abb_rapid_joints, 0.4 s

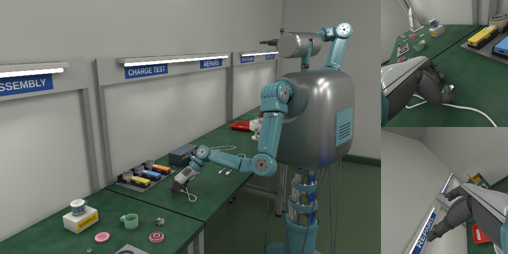R joints 8 146 32 132 -124 77 19, 465 -280 682, 99 15 4, 15 -99 0, 96, tips 15 -12 123, 21 106 124, 4 106 125. L joints -9 20 22 102 -11 -73 90, 347 551 4, 33 3 -94, 9 -100 0, 10, tips 17 -29 107, 17 -65 108, 7 -43 74. Torso joints 360. Base. Camera -622 1307 656, 73 -63 -26, -66 -75 -2
T_ROB_R: MoveAbsJ [7.8,145.7,32.2,131.8,-124.0,77.2,19.4], vmax, fine, tool0;
T_ROB_R: g_MoveTo 96.0;
T_ROB_R: Set_thumb [15.0,-12.0,123.1];
T_ROB_R: Set_index [21.2,105.6,124.3];
T_ROB_R: Set_middle [4.0,106.3,125.3];
T_ROB_L: MoveAbsJ [-8.8,19.9,21.8,102.3,-11.4,-72.6,89.6], vmax, fine, tool0;
T_ROB_L: g_MoveTo 10.2;
T_ROB_L: Set_thumb [17.4,-29.1,106.5];
T_ROB_L: Set_index [17.4,-65.3,107.8];
T_ROB_L: Set_middle [6.5,-43.4,74.4];
Set_torso [360.2];
Set_base [0.0,0.0,0.0];

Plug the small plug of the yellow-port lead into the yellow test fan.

T_ROB_R: MoveAbsJ [7.6,145.9,32.3,131.7,-123.9,77.2,19.5], vmax, fine, tool0;
T_ROB_L: MoveAbsJ [-8.6,20.1,22.1,100.9,-11.2,-71.4,89.6], vmax, fine, tool0;
T_ROB_L: g_MoveTo 11.0;
T_ROB_L: Set_thumb [17.8,-28.7,106.5];
T_ROB_L: Set_index [17.1,-64.9,107.6];
T_ROB_L: Set_middle [6.5,-43.4,74.6];
